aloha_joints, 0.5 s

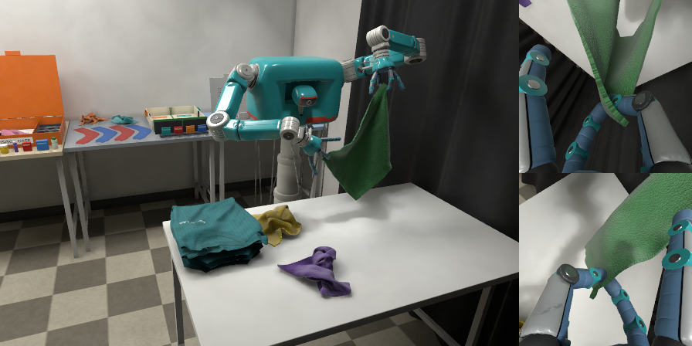R joints 44 41 -45 98 95 -57 42, 454 -57 1093, 1 80 -60, 100 2 5, 0, tips 0 -7 120, 85 0 118, 0 6 119, -77 0 121. L joints 100 61 -63 113 92 -98 74, 450 190 1348, 40 6 -91, -91 1 -40, 0, tips 0 8 120, 75 0 122, 0 -4 119, -75 0 122. Torso joints 626. Base. Camera 1690 -830 1615, -86 34 -39, 35 93 3
[1.753, 1.059, -1.107, 1.974, 1.600, -1.712, 1.296, 0.00, 0.000, 0.008, 0.120, 0.075, 0.000, 0.122, 0.000, -0.004, 0.119, -0.075, 0.000, 0.122, 0.776, 0.709, -0.792, 1.710, 1.652, -1.000, 0.726, 0.00, 0.000, -0.007, 0.120, 0.085, 0.000, 0.118, 0.000, 0.006, 0.119, -0.077, 0.000, 0.121, 0.626, 0.000, 0.000, 0.000]

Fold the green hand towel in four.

[1.632, 1.180, -1.102, 2.071, 1.615, -1.653, 1.255, 0.00, 0.000, -0.009, 0.108, 0.076, 0.000, 0.122, 0.000, 0.020, 0.100, -0.075, 0.000, 0.122, 0.935, 0.797, -0.897, 1.876, 1.473, -1.115, 1.046, 0.00, 0.000, 0.009, 0.108, 0.085, 0.000, 0.118, 0.000, -0.018, 0.100, -0.077, 0.000, 0.122, 0.626, 0.000, 0.000, 0.000]
